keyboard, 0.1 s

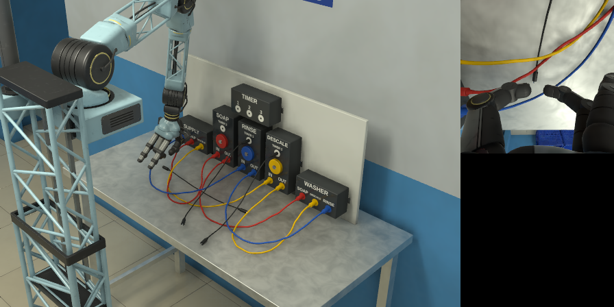R -261 1310 2366, -15 99 3, -64 -7 -76, 21, tips 0 -23 158, 30 123 158, 0 21 160, -30 123 159. Camera 1382, 0 48 88, 100 0 0

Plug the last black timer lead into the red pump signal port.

> a2 f4 w3 q4 z3
